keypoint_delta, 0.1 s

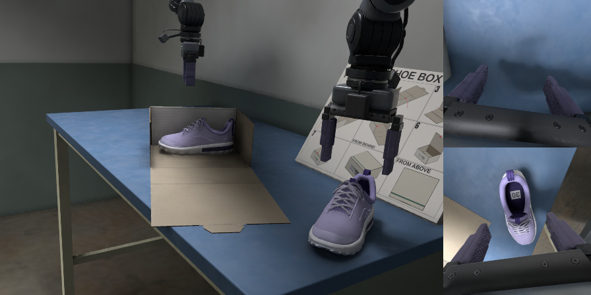R 237 198 695, 0 100 0, 83 0 -56, 94. L -100 161 1420, 0 100 0, -16 0 99, 94. Base. Camera 328, 1 26 97, 100 -5 0

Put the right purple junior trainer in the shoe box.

R501510500500500500500500500 L500500501 B500500500
